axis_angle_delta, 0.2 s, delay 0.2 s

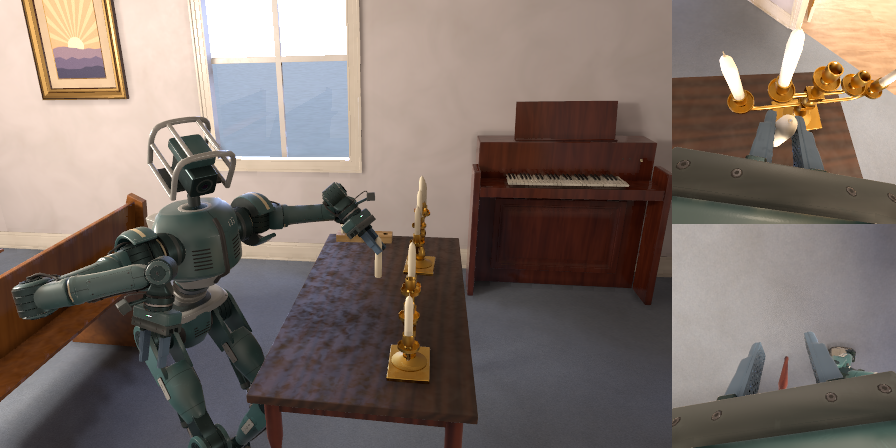R 367 -390 232, 5 -30 -95, -98 -19 1, 47. L 532 279 323, 69 15 -71, 20 -98 0, 19. Base. Camera 1380 -899 930, -61 71 -34, 76 64 -3

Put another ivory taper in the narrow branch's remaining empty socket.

right position: 0.0 0.0 0.0
left position: 7.0 -7.8 1.8; rotation: -0.03 0.00 -1.00 14.5; gripper: 0.0
